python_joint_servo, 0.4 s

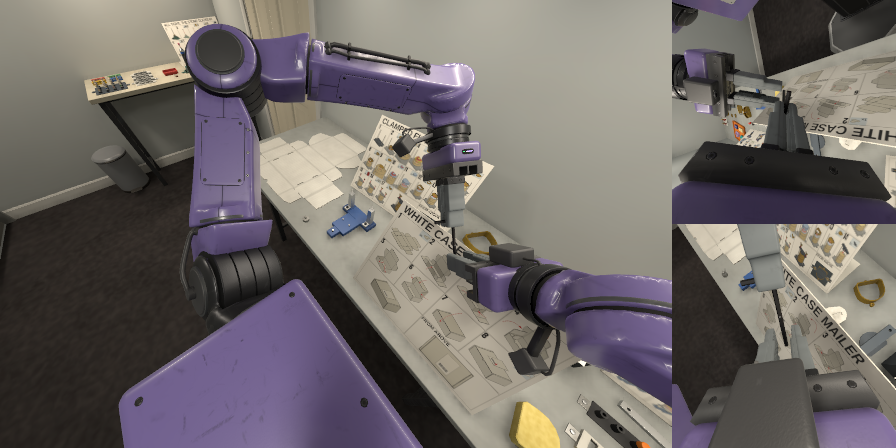R joints 140 30 67 129 -72 -36 49, 384 75 329, 33 61 -72, 88 -47 0, 20. L joints 149 46 38 103 20 -93 26, 412 132 366, -35 -63 -70, 33 61 -72, 4. Torso joints 814. Base. Head 52 52. Camera 97 60 673, 38 49 -79, 79 -61 0
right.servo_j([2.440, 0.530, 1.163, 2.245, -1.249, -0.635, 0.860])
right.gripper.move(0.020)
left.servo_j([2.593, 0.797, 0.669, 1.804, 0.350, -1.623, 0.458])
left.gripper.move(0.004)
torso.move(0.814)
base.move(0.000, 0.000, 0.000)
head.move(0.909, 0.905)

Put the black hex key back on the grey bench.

right.servo_j([2.435, 0.504, 1.152, 2.234, -1.284, -0.614, 0.882])
left.servo_j([2.591, 0.798, 0.668, 1.803, 0.350, -1.625, 0.457])
left.gripper.move(0.000)
head.move(0.908, 0.905)
